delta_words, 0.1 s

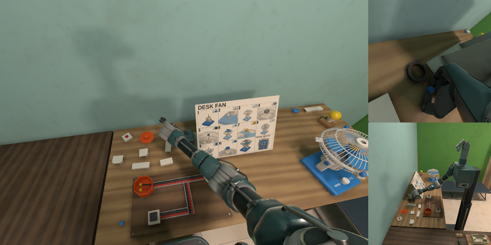R 8 725 476, -1 100 0, 84 0 54, 11, tips 17 28 106, 17 66 108, 7 44 74, -10 41 66, -22 40 59. Base. Camera 722, 0 75 66, 100 0 0

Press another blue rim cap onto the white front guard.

R left 1 up 4 near 1 tipaway 0 close 8t501506498i501493497m500500497r500500497l501500498 B500500500
